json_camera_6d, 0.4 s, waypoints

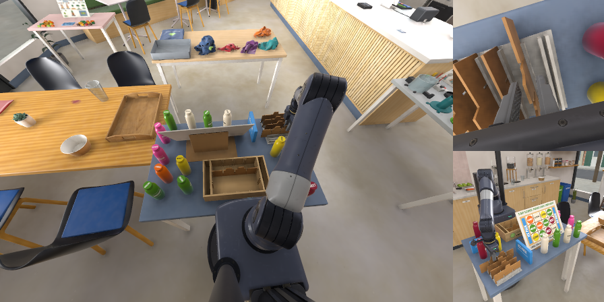R 361 -143 900, 0 54 84, 12 83 -54, 24. Base. Head -6 57. Camera 1602, 0 -54 -84
{"arm": {"position": [0.361, -0.143, 0.900], "rotation": [0.992, -0.104, 0.070, 0.125, 0.832, -0.540], "gripper": 0.024}, "base": [0.000, 0.000, 0.000], "head": [-0.108, 0.999]}

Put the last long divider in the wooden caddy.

{"arm": {"position": [0.361, -0.142, 0.902], "rotation": [0.992, -0.103, 0.070, 0.125, 0.832, -0.541], "gripper": 0.000}, "base": [0.000, 0.000, 0.000], "head": [-0.109, 0.998]}
